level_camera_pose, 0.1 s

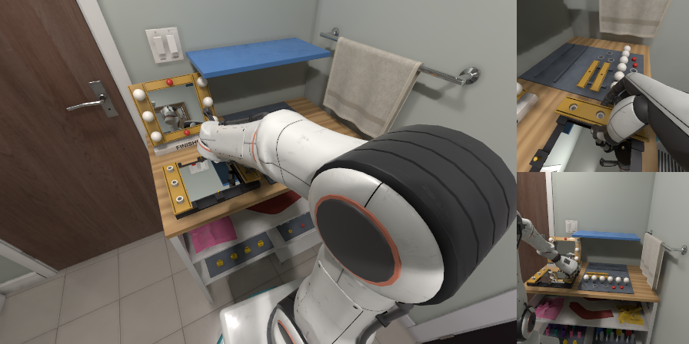R -70 524 594, -32 85 42, 89 11 45, 32, tips 21 31 177, 22 104 178, 9 64 89, -14 60 79, -31 59 72. Base. Head -20 45. Camera 584, 0 71 71, 100 0 0
R483631398468585542589511545032t500500500i500500500m500500500r500500500l500500500 B500500500 E500500

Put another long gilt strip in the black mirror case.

R482631398471585544589507545016t502519496i502481496r499500500l501500500
